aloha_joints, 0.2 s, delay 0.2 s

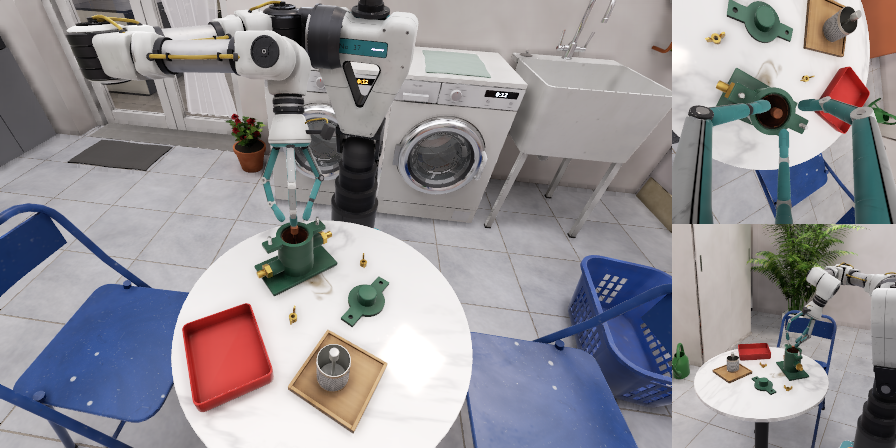R joints 96 45 -83 138 -111 87 -48, 425 -52 155, 41 16 -90, 74 -63 22, 43, tips 0 -28 199, 24 14 199, -24 14 199. Torso joints 248. Camera 911 156 594, -73 -18 -65, -27 96 4
[1.684, 0.780, -1.446, 2.417, -1.933, 1.514, -0.846, 0.25, 0.000, -0.028, 0.199, 0.024, 0.014, 0.199, -0.024, 0.014, 0.199, 0.248]

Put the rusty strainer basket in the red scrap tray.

[1.631, 0.783, -1.491, 2.422, -2.020, 1.488, -0.838, 0.18, 0.000, -0.023, 0.199, 0.019, 0.011, 0.199, -0.019, 0.011, 0.200, 0.248]
